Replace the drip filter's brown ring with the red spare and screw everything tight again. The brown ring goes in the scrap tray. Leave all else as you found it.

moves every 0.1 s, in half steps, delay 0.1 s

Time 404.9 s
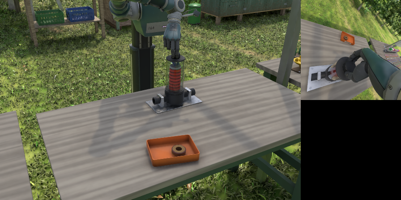C528 R531618589501600501474501403033t515523624i524571625m506571624r490540561l479539555e468541575

R498498502500610500500t504529490m500487496r500501497l500501498
R498498502500610500500e545500510
R498500502502610500500
R498498502500610500500r500501498l500501498
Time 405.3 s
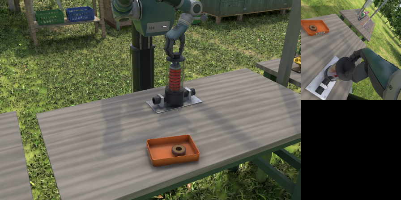C528 R531618589500600500413500451033t515522624i524571625m506571625r490541558l479541552e482536579

R498498502500610500500e501514492
R498498502500610500500e484520485
R498498502500610498500i498486497m499488496r499502499
R498498502502610498500
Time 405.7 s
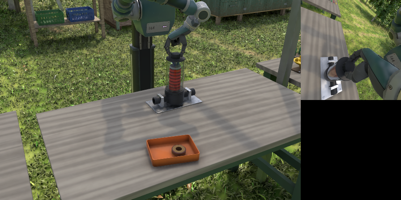C528 R532618589500600500404500529033t515522624i524571625m506570625r490542556l478542551e483539578

R498498502502610498500
R497498504500606498500
R497498504500586498500
R499498504500564498500
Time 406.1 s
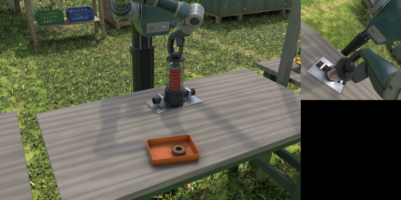C528 R531618589499600500451500587033t511522624i524570625m506571625r490543556l478542551e473541575

R501498504500552498500t510530491m500487495e461494502
R501498504500548498500t513530491
R503498505500538498500
R503498505498526498500t516531490m499486495
